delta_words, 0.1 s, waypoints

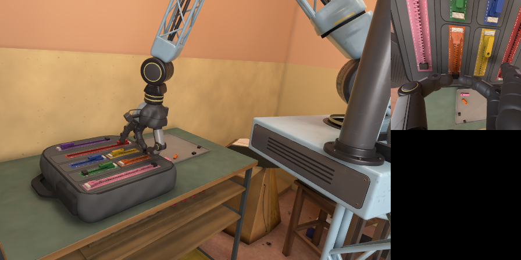R -134 353 829, -10 99 10, -72 -14 68, 10, tips 0 -18 158, 30 106 171, 0 15 160, -30 105 171. Base. Camera 1184, 3 30 95, 100 -9 0

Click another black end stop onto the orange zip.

R left 1 down 18 ccw 1 close 10t500503499i500500500m500496498r500500500 B501500500
